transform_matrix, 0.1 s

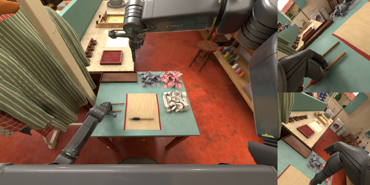R 568 21 1193, 0 0 -100, 100 0 0, 81, tips 13 -10 103, 18 89 104, 3 90 105, -11 90 102, -24 88 86. L 454 197 820, 1 0 -100, -100 -5 -1, 12, tips 13 -26 104, 20 -51 105, 6 -50 105, -8 -35 48, -18 -33 44. Base. Head 0 54. Camera 126 1 1499, 58 0 -82, 0 -100 0
right matrix: 0.000 1.000 -0.003 0.568 1.000 0.000 -0.002 0.021 -0.002 -0.003 -1.000 1.193; gripper: 0.081; thumb: 0.013 -0.010 0.103; index: 0.018 0.089 0.104; middle: 0.003 0.090 0.105; ring: -0.011 0.090 0.102; little: -0.024 0.088 0.086
left matrix: 0.048 -0.999 0.007 0.454 -0.999 -0.048 -0.001 0.197 0.001 -0.007 -1.000 0.820; gripper: 0.012; thumb: 0.013 -0.026 0.104; index: 0.020 -0.051 0.105; middle: 0.006 -0.050 0.105; ring: -0.008 -0.035 0.048; little: -0.018 -0.033 0.044
base: 0.000 0.000 0.000
head: 0.000 0.950

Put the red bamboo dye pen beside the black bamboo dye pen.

right matrix: 0.000 1.000 -0.002 0.568 1.000 0.000 -0.002 0.021 -0.002 -0.002 -1.000 1.193
left matrix: 0.047 -0.999 0.007 0.453 -0.999 -0.047 -0.001 0.193 0.001 -0.007 -1.000 0.844; gripper: 0.000; thumb: 0.014 -0.039 0.101; index: 0.019 -0.044 0.103; middle: 0.005 -0.043 0.102; little: -0.018 -0.033 0.043
head: 0.002 0.950
